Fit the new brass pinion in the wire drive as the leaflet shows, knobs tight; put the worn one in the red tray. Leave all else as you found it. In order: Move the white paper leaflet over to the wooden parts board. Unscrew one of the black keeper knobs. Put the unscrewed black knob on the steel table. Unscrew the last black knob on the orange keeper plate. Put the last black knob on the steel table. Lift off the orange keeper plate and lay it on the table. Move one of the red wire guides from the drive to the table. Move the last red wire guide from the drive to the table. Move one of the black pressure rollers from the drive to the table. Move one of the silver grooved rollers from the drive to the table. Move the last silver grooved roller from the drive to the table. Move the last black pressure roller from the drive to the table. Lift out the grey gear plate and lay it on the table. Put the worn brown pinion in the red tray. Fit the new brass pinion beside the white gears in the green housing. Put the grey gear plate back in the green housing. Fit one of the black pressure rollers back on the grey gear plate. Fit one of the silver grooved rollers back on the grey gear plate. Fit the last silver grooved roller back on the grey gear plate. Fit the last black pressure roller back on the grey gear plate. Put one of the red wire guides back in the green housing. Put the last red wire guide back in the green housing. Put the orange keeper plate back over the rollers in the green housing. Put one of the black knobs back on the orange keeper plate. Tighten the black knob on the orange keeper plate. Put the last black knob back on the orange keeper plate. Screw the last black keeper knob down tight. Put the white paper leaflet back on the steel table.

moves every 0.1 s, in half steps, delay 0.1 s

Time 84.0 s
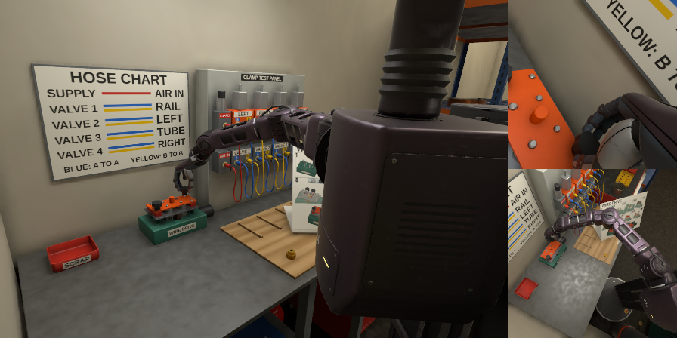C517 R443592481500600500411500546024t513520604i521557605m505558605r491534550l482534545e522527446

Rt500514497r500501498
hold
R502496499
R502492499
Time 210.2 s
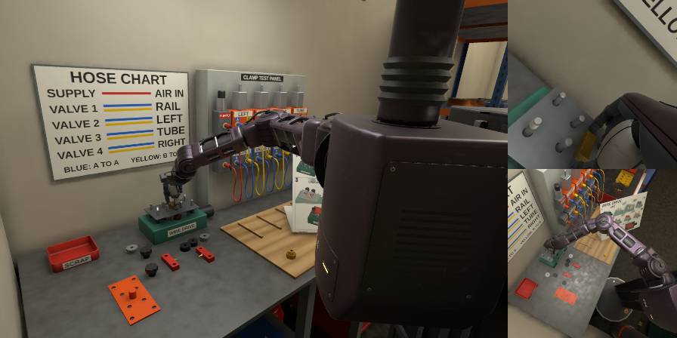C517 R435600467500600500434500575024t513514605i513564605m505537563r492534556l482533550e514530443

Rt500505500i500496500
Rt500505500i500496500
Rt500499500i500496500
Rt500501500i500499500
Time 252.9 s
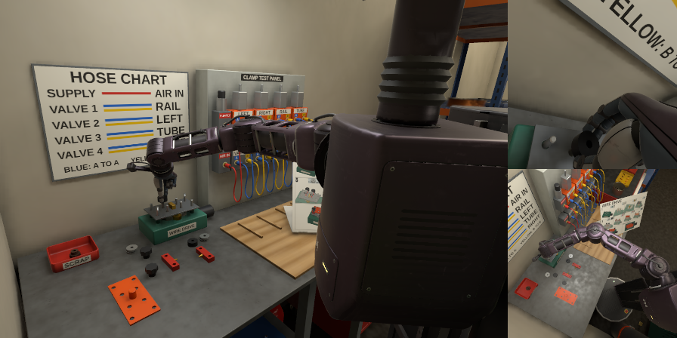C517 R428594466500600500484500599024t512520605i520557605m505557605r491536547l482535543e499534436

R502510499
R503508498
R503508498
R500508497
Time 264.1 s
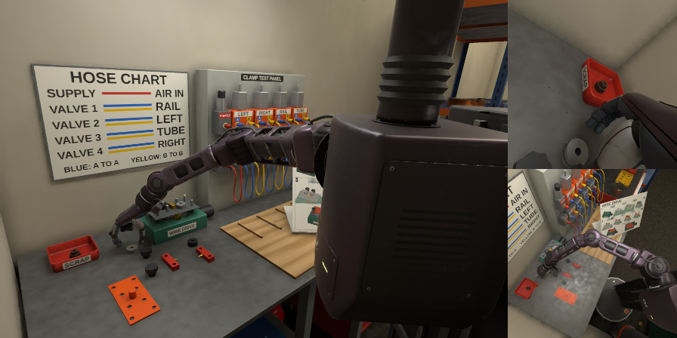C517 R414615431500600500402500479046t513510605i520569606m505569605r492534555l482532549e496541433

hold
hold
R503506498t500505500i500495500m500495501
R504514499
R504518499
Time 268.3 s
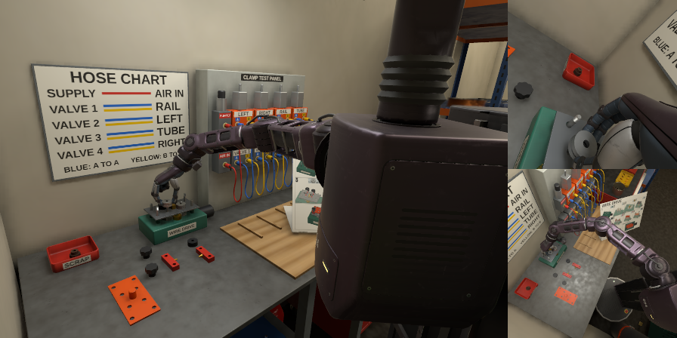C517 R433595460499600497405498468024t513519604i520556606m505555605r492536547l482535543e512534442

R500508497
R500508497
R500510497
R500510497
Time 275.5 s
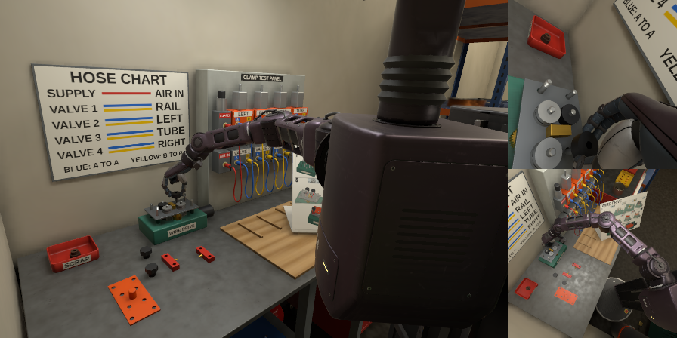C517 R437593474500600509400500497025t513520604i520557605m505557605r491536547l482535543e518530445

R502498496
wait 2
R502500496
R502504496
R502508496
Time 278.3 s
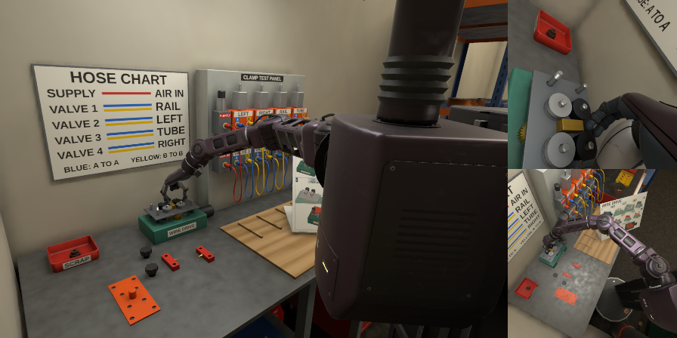C517 R437598473500600509400500496040t513513605i520566605m505565605r491535549l482534544e516533444

R502478499r500500503
Rr500500503l501499503
hold
Rr500500502
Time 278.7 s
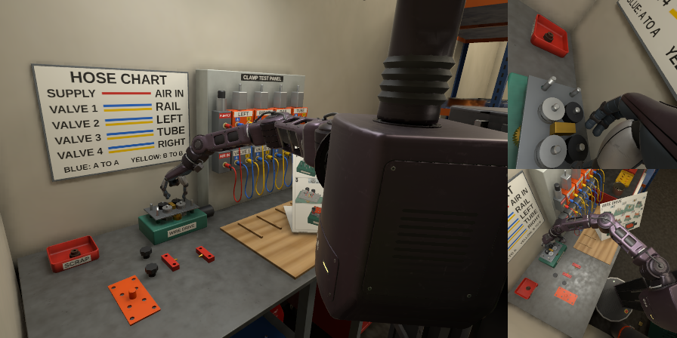C517 R437595474500600509400500496039t513513605i520566605m505565605r491535553l482533548e517532444

Rl500500501
hold
Rr500499501
R501498494
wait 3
R500504497500502500500t500488500i500511500m500512500
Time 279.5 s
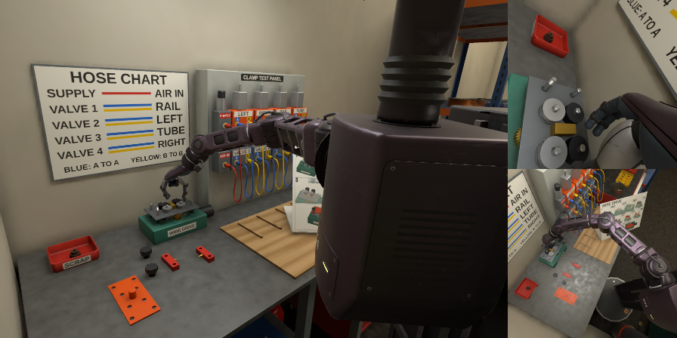C517 R437595473500600509400500496039t513513605i520566605m505565605r491534556l482532550e517531444

R501506494500506500500t500477499i500522500m500523500
R508490487498510501500
R515470476498514501500
R532466456498522501500
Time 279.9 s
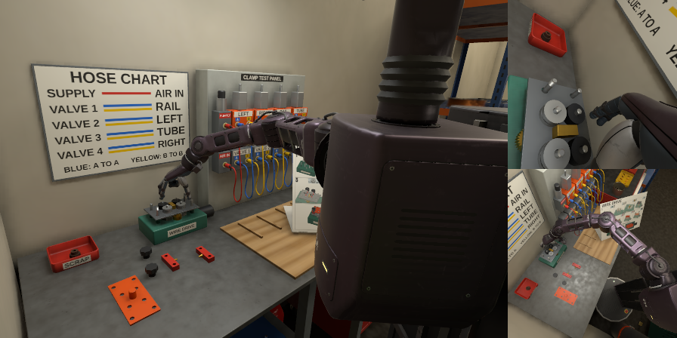C517 R438595472500600508400500501081t513493604i520587605m505586606r491534556l482532550e518531445

R547476433497530500500
R560492413496538501500
R566506404496544501500
R566522401494550502500
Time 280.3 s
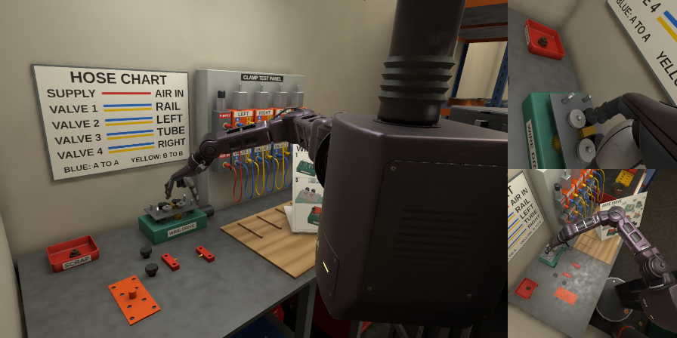C517 R446591461501600507402500519081t513491604i520587605m505588605r491534556l482532550e532529447

R564536402494552502500
R562548406494550502500
R560552410496548501500
R553556421497542502500
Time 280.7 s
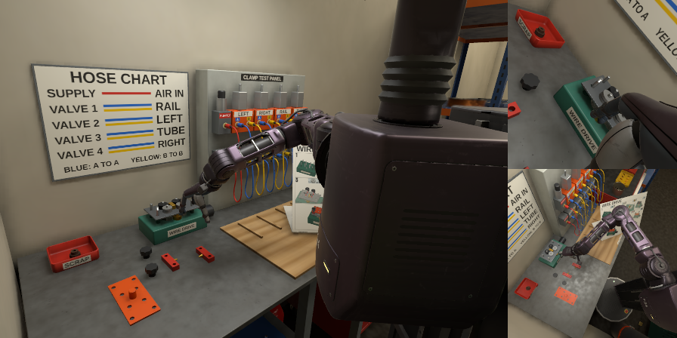C517 R459597443501600503414499550081t513491604i520587605m505588605r491534556l482532550e539529448

R543560433497534502500
R528560457496526501500
R517556475497520500500
R507544490499512498500e466508498
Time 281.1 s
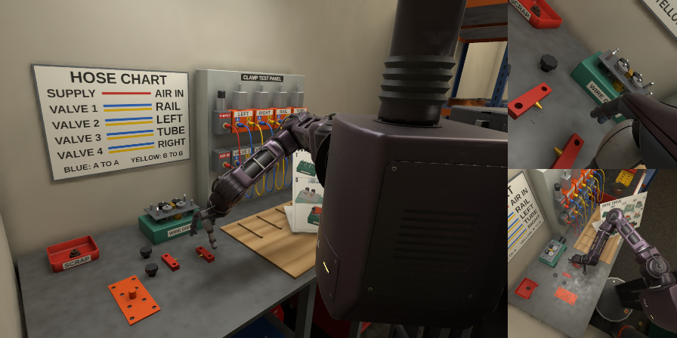C517 R468610429500600501430499571081t513491604i520587605m505588605r491534556l482532550e533532447

R504530495499506498500e472504496
R499514498
hold
R500500497
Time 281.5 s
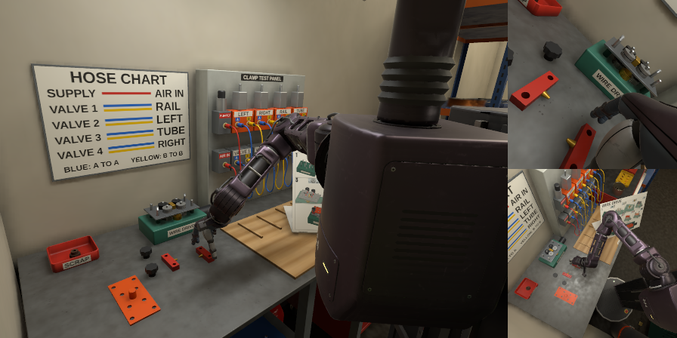C517 R468616429500600500432500574081t513491604i520587605m505588605r491534556l482532550e527533447

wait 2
R499508498500502500500t500508501i500496500m500495500
R499516498i500496500
R499520498i500497500m500495500
R500516497t500504500i500501499m500495500
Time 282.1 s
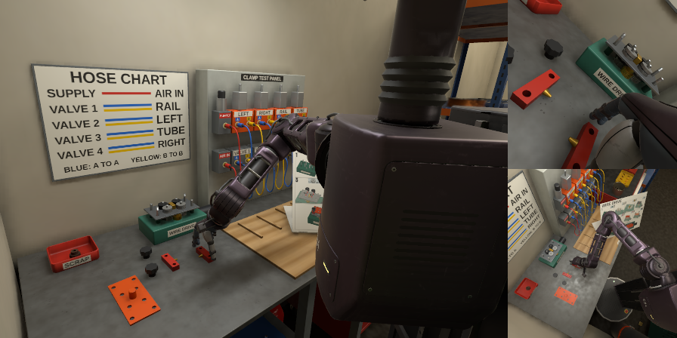C517 R468617428500600500433500574074t513496605i520582607m505585605r491534556l482532550e526533446

R502510499t500504500i500503498m500495500
Rt500504500i500507498m500495500
Rt500499500m500495500
Rm500495500
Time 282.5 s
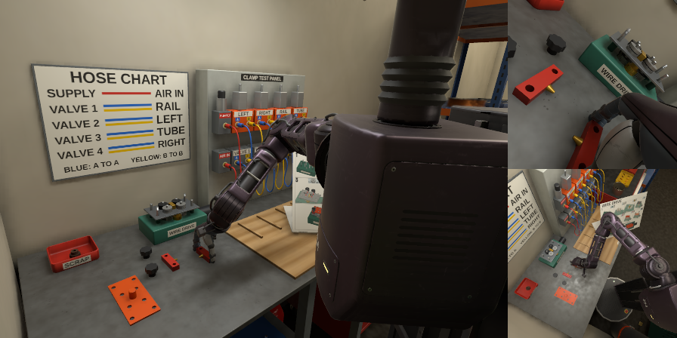C517 R468619428500600500433500574068t513500605i520581607m505579605r491534556l482532550e525534446

R499500498t500505500i500502499m500498500
Rt500512501i500499500m500498500r500500498l500501498
Rt500515501i500498501m500498500l501500498
R500498497t500512500m500495500r500500497
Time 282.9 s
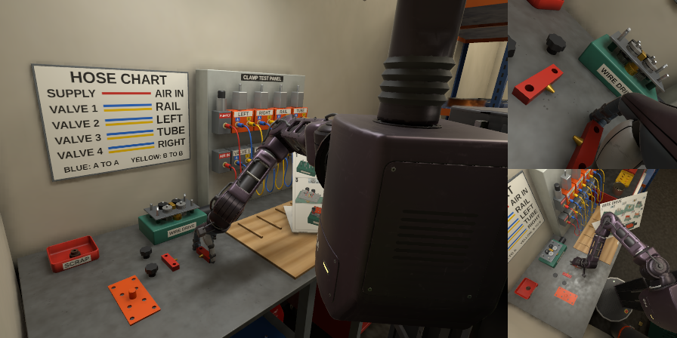C517 R468620429500600500433500574067t513501605i520582606m505578605r491534555l482533550e525534446

R500486497t500510500i500499500m500493500l501501498
R499472498t500508500m500491500r500500498l501500498
R498452501r500500498
R498440504t499508500r500500498l500500498
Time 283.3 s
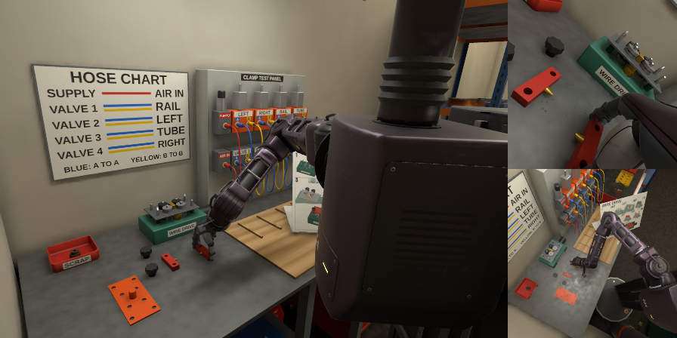C517 R468617429500600500433500574065t513503605i520582606m505580605r492534552l483533547e526533446

R490428520
R481424539r500500498l500500498
R471428561
R464438579r500501498l500501498
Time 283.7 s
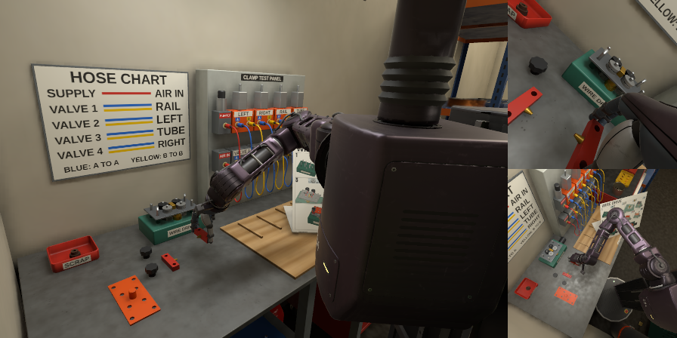C517 R466604433500600500433500574065t513503605i520581606m505579605r492534550l482533545e534531447

R458444591501502502500
R456448595
R454456599
R454466599m500492499r500501499l500501499
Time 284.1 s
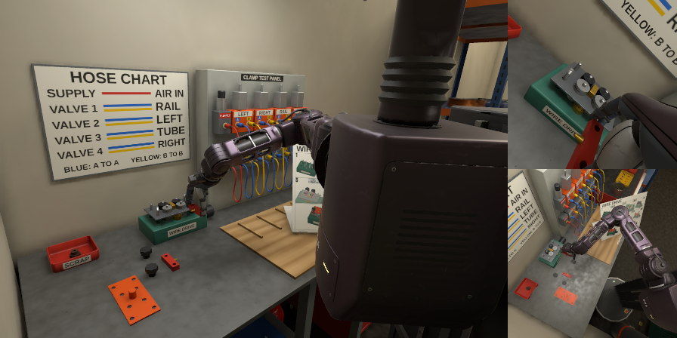C517 R460594447500600500434500575065t513503605i520581606m505579605r492534549l482534543e538529448

R456480592
R461492581
R469504568
R477510552
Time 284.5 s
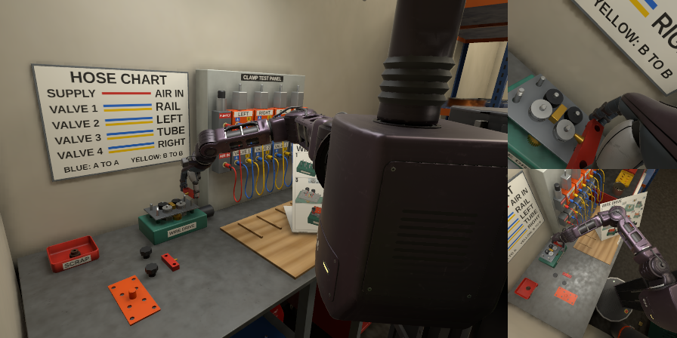C517 R450588468500600500434500575065t513503605i520581606m505579605r492535548l482535542e532528447

R485516531
R492518513
hold
hold
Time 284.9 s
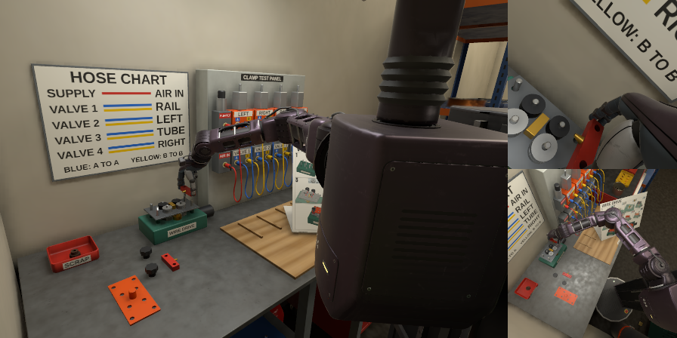C517 R446591476500600500434500575065t513503605i520581606m505579605r492535548l482535542e527529447

R500500497
hold
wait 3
R502498496
R504498495500502500500
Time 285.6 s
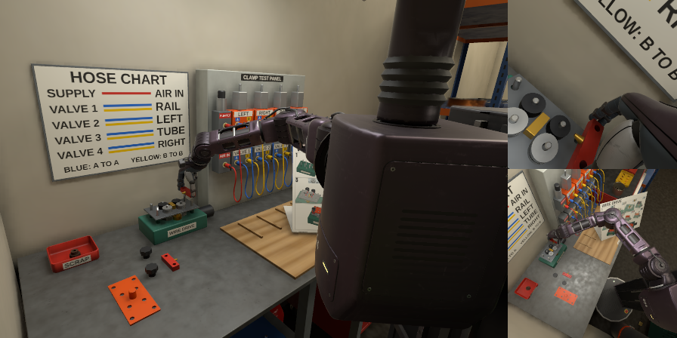C517 R446592476500600500434500575065t513503605i520581606m505579605r492535548l482535542e526529447

R504502495
R502508496
R500512497
R500512497
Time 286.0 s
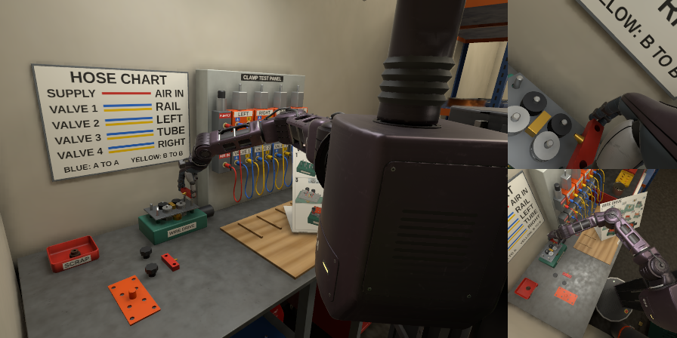C517 R447592476500600500434500575065t513503605i520581606m505579605r492535548l482535542e527529447

R500510497
R500510497
R500512497
R500512497
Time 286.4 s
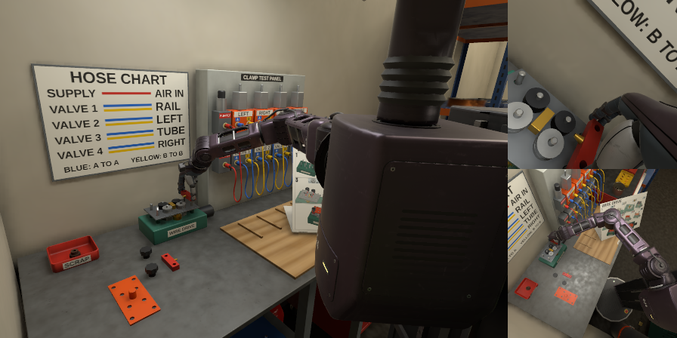C517 R447595476500600500434500575065t513503605i520581606m505579605r492535548l482535542e526530447

R500510497
R502510499
R502512499
R500512497
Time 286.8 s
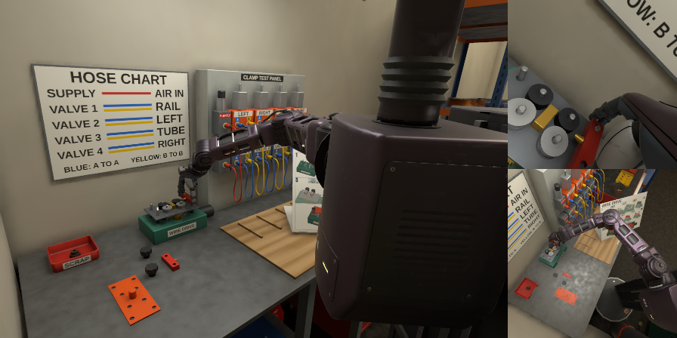C517 R446597476500600500434500575065t513503605i520581606m505579605r492535548l482535542e525530446

R500510497
R500510497
hold
hold
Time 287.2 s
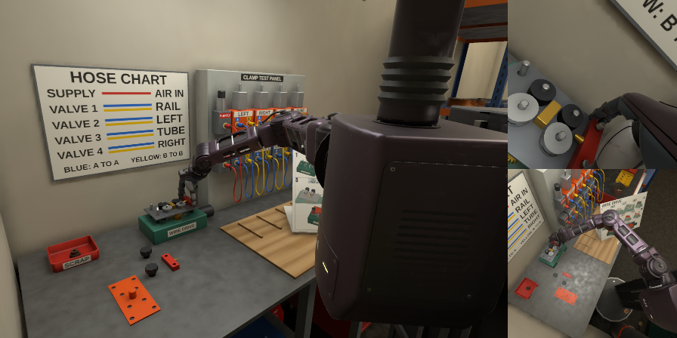C517 R447600476500600500434500575065t513503605i520581606m505579605r492535548l482535542e524531446

hold
R500500497500498500500t500504500m500496500
Rt500499500m500499500
R502500499500498500500t500498500i500502500m500502500
R502498499t500496500i500504499m500504500
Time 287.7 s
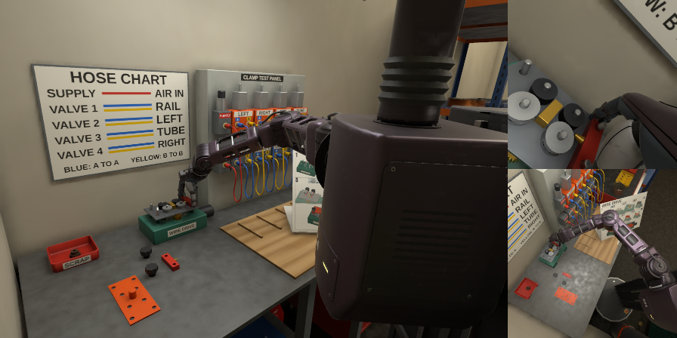C517 R446600476500600500434500575066t513502604i520581606m505580605r492535548l482535542e524531446

R500484497t500489499i500504499m500509500r500500502l500499501
R501468494i500504499r500500503l500498504
R500458490t500493499i500503499m500505500r500499503l500499503
R500456480m500501500r500499505l501498503
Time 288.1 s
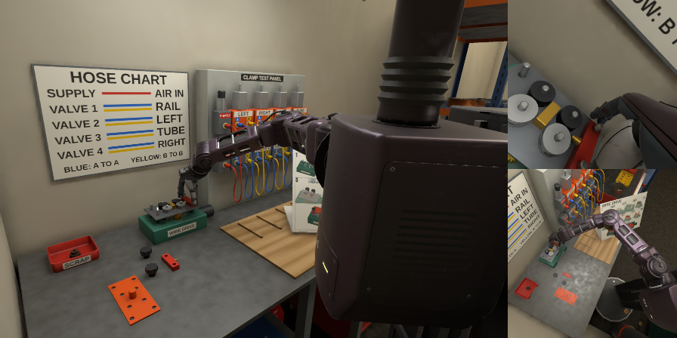C517 R447598476500600500433500575081t513493604i520586605m505587605r492535549l482534544e525530446

R501466457l501499504
R498476434r500499504
R499488411r500500502
R500498396
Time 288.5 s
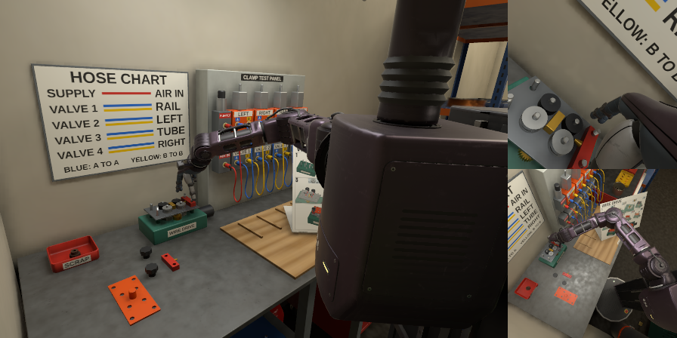C517 R447591468500600500433500575081t513491604i519586605m505588605r492534554l482532548e528529447

R499510388r500500501l500500501
R498522390e470502497
R499534391e460502493
R498540394
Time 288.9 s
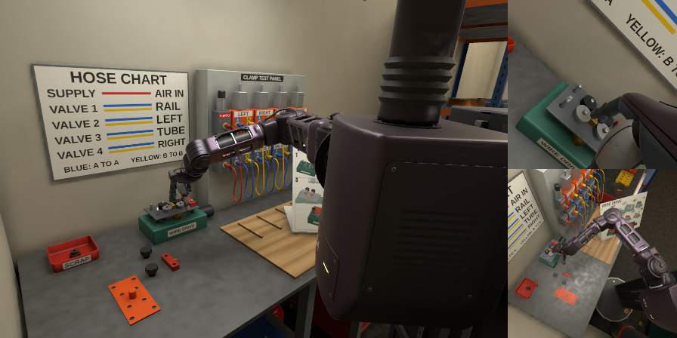C517 R446593448500600501433499575081t513491604i519586605m505588605r492534555l482532550e526529447

R498546397
R499548401
R500552416
R501556437
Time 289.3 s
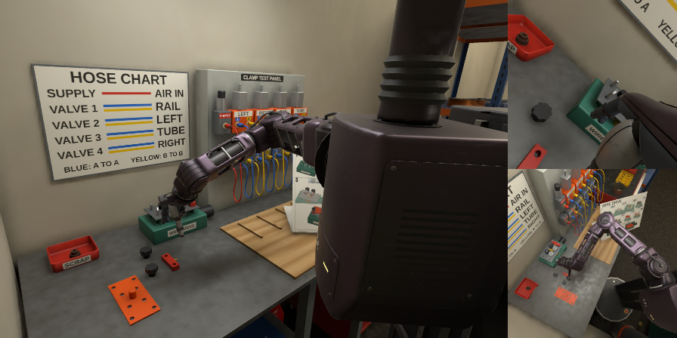C517 R446601428500600500433499575081t513491604i519586605m505588605r492534556l482532550e515532444

R500556460
R500550477e473516487
R502538489
R501524494
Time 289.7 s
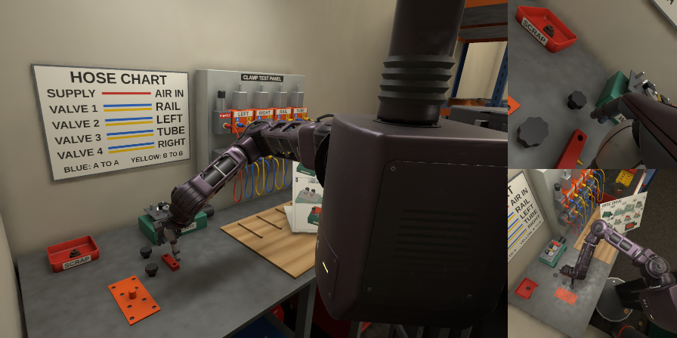C517 R446612419500600500433500575081t513491604i519586605m505588605r492534556l482532550e507537440

hold
R502502499
hold
hold
hold
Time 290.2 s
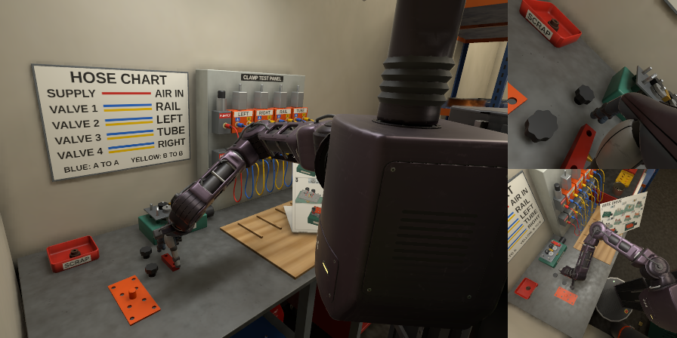C517 R446616418500600500433500575081t513491604i519586605m505588605r492534556l482532550e506538440

hold
hold
R500500500
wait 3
R502508499t500508501i500497500m500494500
R502516499500498500500i500497500
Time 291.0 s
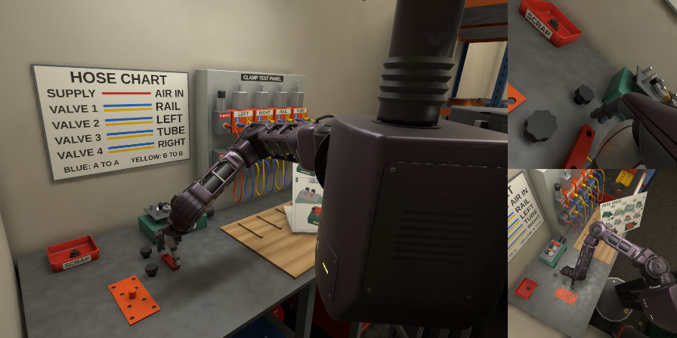C517 R446616418500600500433500575081t513491604i519586605m505588605r492534556l482532550e506538440

R500518497
R500516497500498500500t500505500i501501499m500494500
Rt500505500i501503498m500495500
Rt499500500i501507498m500495500
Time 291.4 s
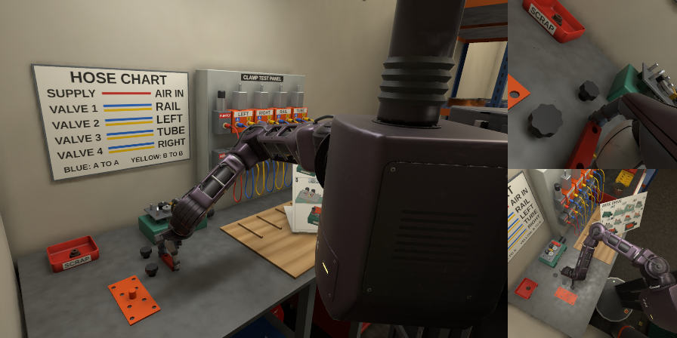C517 R446619418500600500432500574069t513499604i519580607m505581605r492534556l482532550e505539439

Rt500499500i500507498m500495500
Rm500495500
Rt500506500i500503499m500498500
Rt500512501i500499500m500498500r500500498l500501499
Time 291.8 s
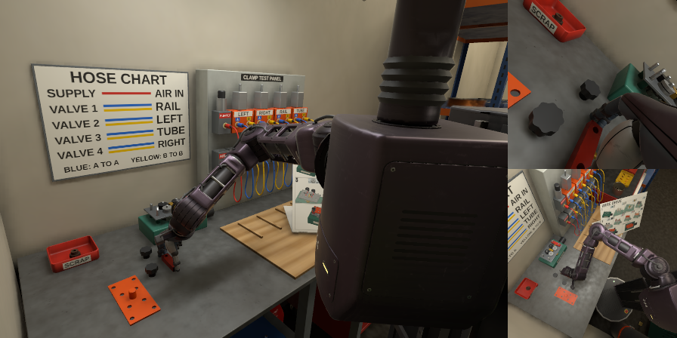C517 R446619418500600500432500574070t513498604i520584606m505576605r492534556l482532550e505539439

R500486497t500515501i500497501m500497500l501500498
R500470497t500511501m500494500r500500497
R500450500i500499500m500492500l501500498
R498434507m500491499r500500498l500500498
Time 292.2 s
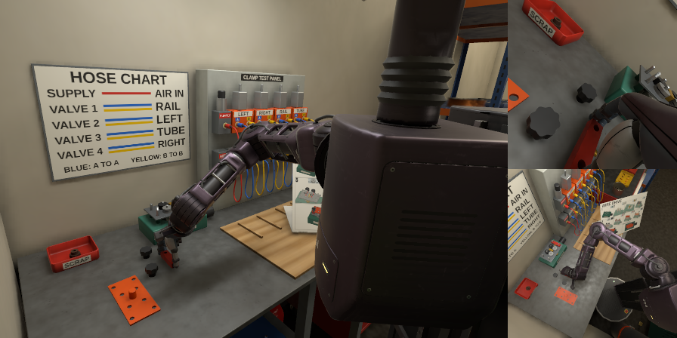C517 R446617418500600500432500574065t513503605i519582607m505579605r492534554l483533548e506538439

R487420522r500500498l500500498
R475412541500502500500t499509500r500500498l500500498
R464416562e520466510
R456426578m500492500r500500498l500500498e516468508
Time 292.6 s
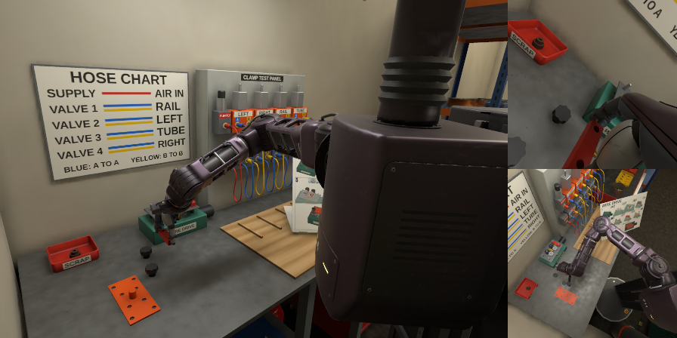C517 R444602423500600500433500574065t513502605i519581606m505578605r492534551l483533546e511533442

R450440590
R445452593
R446468592501502502500r499501498l500501499
R450484584
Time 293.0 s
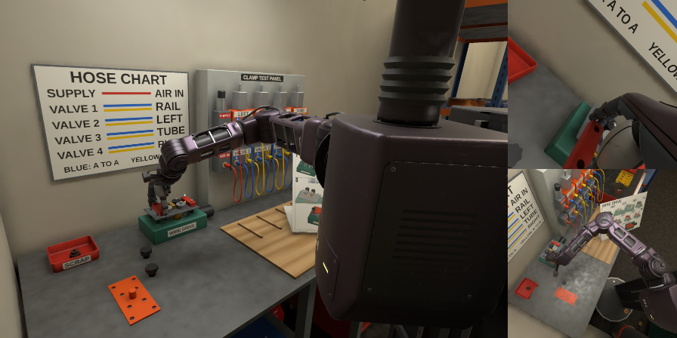C517 R432589442500600499433501574065t513502605i519581606m505578605r492534549l482533544e512528443

R460500570
R468508554
R481514532
R491518514
